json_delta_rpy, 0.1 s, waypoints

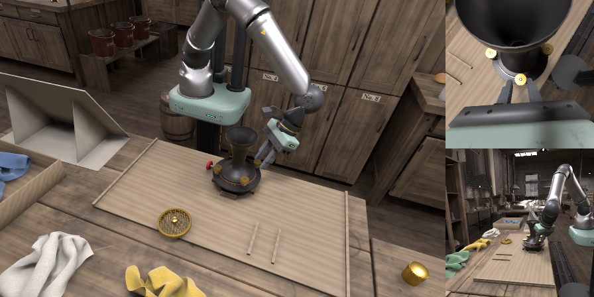R 398 389 92, 28 -36 -89, -79 -61 0, 30. Camera 1011 462 610, -74 -24 -62, -36 93 6

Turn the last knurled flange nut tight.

{"arm": {"position": {"x": 6.6, "y": -18.5, "z": 0.1}, "rotation": {"roll": 0.2, "pitch": -0.1, "yaw": 0.0}}}
